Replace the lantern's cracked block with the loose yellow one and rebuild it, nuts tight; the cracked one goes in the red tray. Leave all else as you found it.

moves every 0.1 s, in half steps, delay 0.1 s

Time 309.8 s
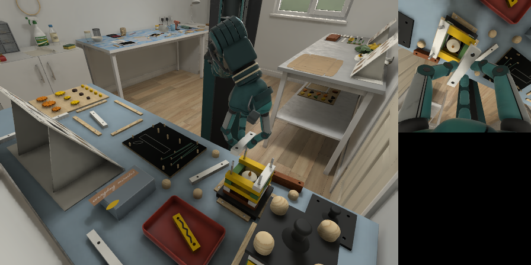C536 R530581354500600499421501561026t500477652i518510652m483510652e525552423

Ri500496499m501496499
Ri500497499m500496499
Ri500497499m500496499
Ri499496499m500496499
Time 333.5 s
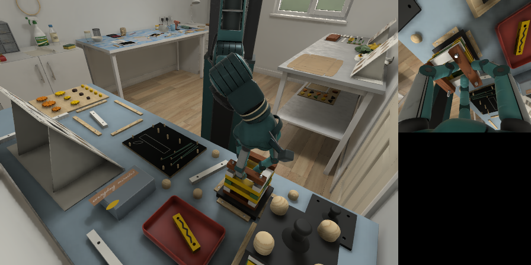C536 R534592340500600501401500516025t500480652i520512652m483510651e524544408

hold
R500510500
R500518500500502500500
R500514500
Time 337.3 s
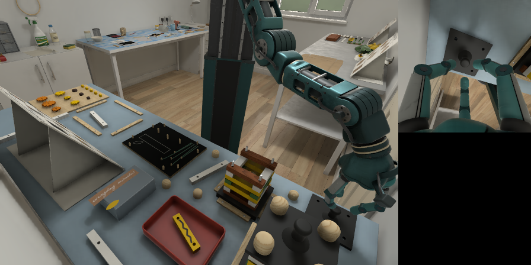C536 R592605327500600500433500574038t500472652i524514652m476514652e554534399

hold
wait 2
R500502500
hold
hold
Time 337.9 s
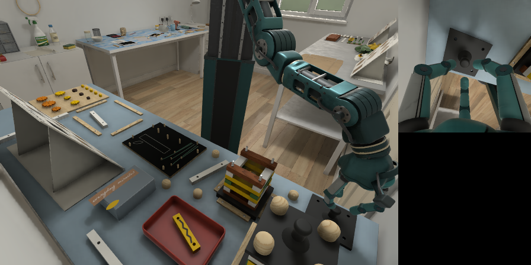C536 R592605327500600500433500574038t500472652i524514652m476514652e554534399

hold
R499516502
R499534502
R500540500
R501536498
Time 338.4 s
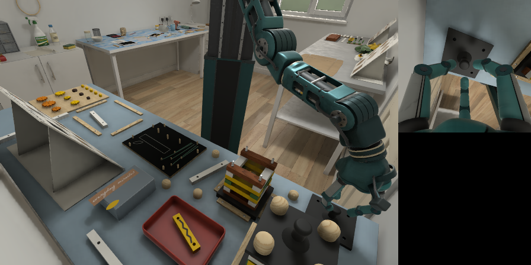C536 R592609327500600500433500574038t500472652i524514652m476514652e554533398

R501522498
R501506498
hold
hold
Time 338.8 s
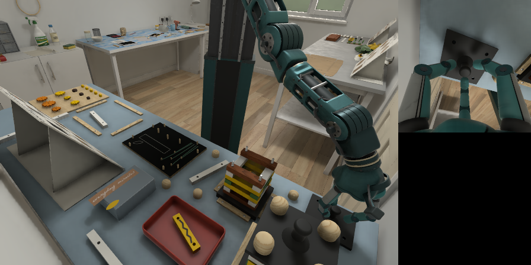C536 R592614327500600500433500574038t500472652i524514652m476514652e555529395

Rt500503500i498499500m502499500
Rt500505500i496498500m504497500
Rt500505500
Rt500505500i496498500m504497500
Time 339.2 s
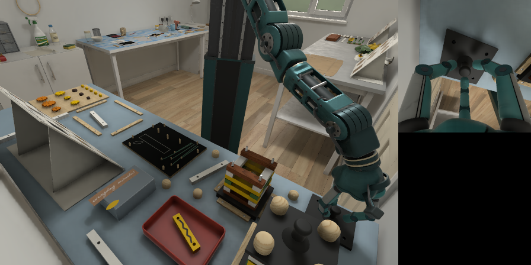C536 R592614327500600500433500574035t500475653i522513652m478513653e555529395

Rt500505500i496498500m505497500
Rt500505500i496498500
Rt500505500i496497500m505497500
Rt500505500i496497500m505497500
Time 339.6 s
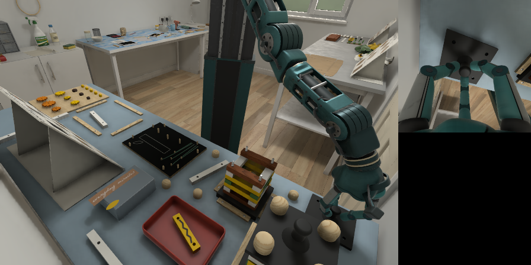C536 R592614327500600500433500574024t500480653i518511653m482510653e555530395

Rt500501500i496497500m505497500
Rt500503499i496498498m504497498
Rt500509495i488493493m512493493
Rt500516492i482489489m519489488
R500496500t500517491i480488487m520488486
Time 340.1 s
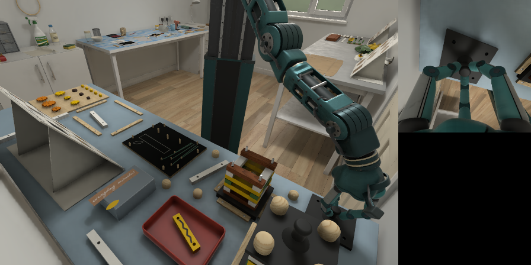C536 R592614327500600500433500574017t500484653i515509653m486508653e555530395

R500474500t500516492
R496448501m519489488
R482426498i481489488
R462416495
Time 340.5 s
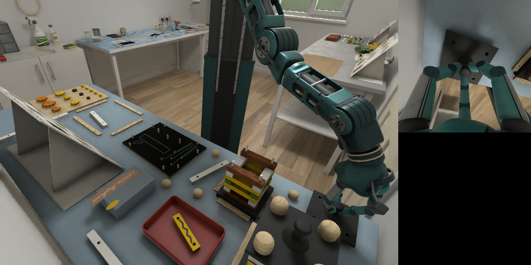C536 R592608327500600500433500574015t500485652i515508652m486508652e554533398

R437412496
R420414503
R410416514
R406422525
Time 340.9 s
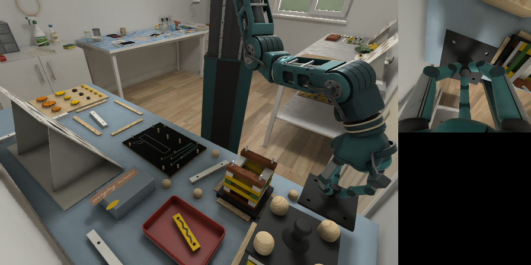C536 R580590326500600499433501574015t500485652i515508652m486508652e547539402

R402430535
R404436542
R401444549
R403458556
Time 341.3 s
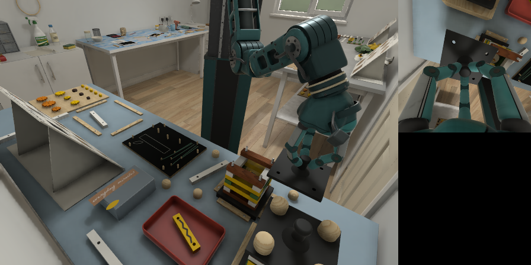C536 R562576332500600499433501574015t500485652i515508652m486508652e537544407

R414490556
R431520549
R461538531
R485542512
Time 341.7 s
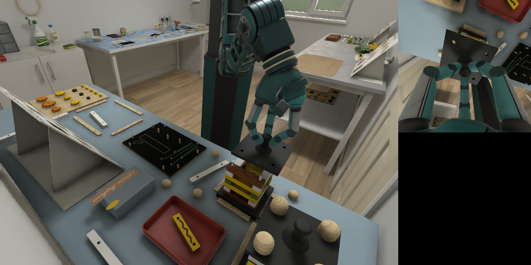C536 R541571345500600499433501574015t500485652i515508652m486508652e529549415

R497528501
R501510498
hold
hold
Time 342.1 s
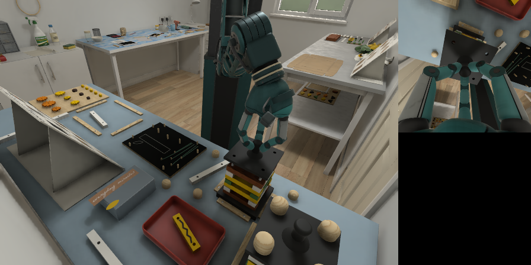C536 R539577347500600500433500574015t500485652i515508652m486508652e528550418

R499504502500502500500
R500508500500504500500
R500512500
R502514501498502499500
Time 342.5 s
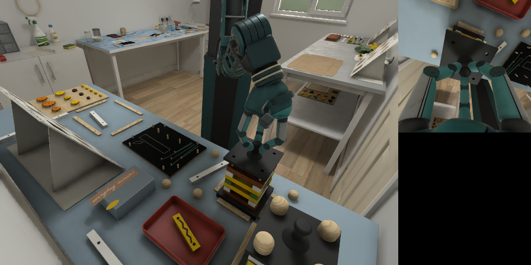C536 R539578347500600500434500575015t500485652i515508652m486508652e529550418

R500516500
R500514500
hold
hold
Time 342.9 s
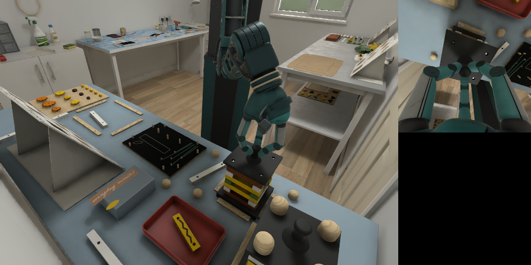C536 R539581347500600499435501576015t500485652i515508652m486508652e529551420

hold
hold
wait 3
R500510500
R500518500
